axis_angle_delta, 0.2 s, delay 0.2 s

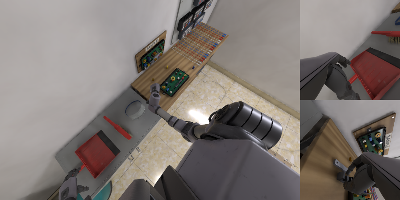R 429 -396 847, -9 -51 -85, 88 -44 17, 9, tips 15 30 124, 22 63 125, 5 44 75, -11 40 66, -27 37 59. L 345 373 974, 6 7 -100, -98 17 -4, 96, tips 15 12 123, 26 -105 124, 5 -106 125, -16 -106 122, -40 -102 103. Base. Camera 197 -42 1665, 24 -27 -93, -75 -66 0

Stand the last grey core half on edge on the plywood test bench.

right position: 0.0 -0.1 -0.7; rotation: 0.59 -0.74 0.34 0.2; gripper: 0.1; thumb: 0.0 0.5 0.0; index: 0.0 -0.8 0.0; middle: 0.0 0.0 0.0; ring: 0.0 0.0 0.0; little: 0.0 0.0 -0.1
left position: 0.0 0.0 0.0
base: 0.0 0.0 0.0
